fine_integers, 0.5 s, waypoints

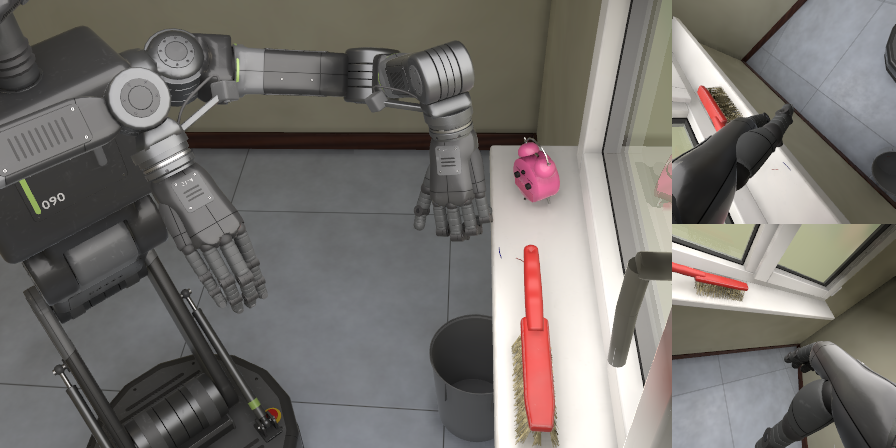R 431 73 205, 0 0 -100, 100 0 0, 96, tips 15 -12 123, 21 106 124, 4 106 125, -13 107 122, -28 104 102. L 460 439 83, -4 46 -89, -58 71 39, 0, tips 64 -95 79, 23 -81 105, 5 -84 111, -14 -79 106, -31 -69 91. Camera 1033 -142 867, -60 37 -70, 61 79 -10
43103,7313,20479,22212,22210,-40,9600,1492,-1201,12307,2112,10562,12425,393,10631,12533,-1256,10666,12164,-2816,10434,10224,45956,43917,8306,-9101,28021,7039,0,6434,-9543,7942,2304,-8092,10524,476,-8436,11099,-1360,-7857,10560,-3144,-6877,9109

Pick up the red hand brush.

43095,7309,20479,22219,22211,-16,9600,1492,-1200,12307,2112,10562,12425,393,10631,12533,-1256,10666,12164,-2816,10434,10224,49940,42595,7913,-267,27869,10322,0,6442,-9537,7944,2307,-8079,10520,479,-8453,11125,-1364,-7862,10554,-3137,-6874,9092
